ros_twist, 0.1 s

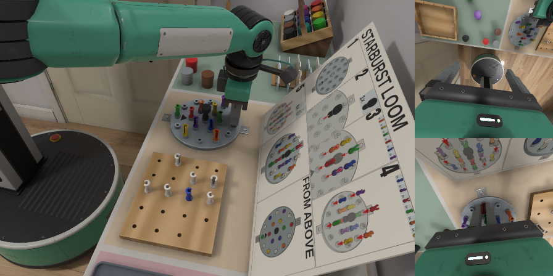R 727 -52 838, 0 1 -100, 1 -100 -1, 11. L 550 156 1120, 0 0 -100, 0 -100 0, 110. Camera 757 -556 1302, -12 67 -73, 98 22 4

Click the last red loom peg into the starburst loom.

right_twist: {linear: {x: 0.003, y: 0.001, z: -0.005}, angular: {x: 0.00, y: 0.00, z: 0.00}}
right_gripper: {position: 0.000}
left_twist: {linear: {x: 0.004, y: 0.000, z: -0.002}, angular: {x: 0.00, y: 0.00, z: 0.00}}
left_gripper: {position: 0.110}
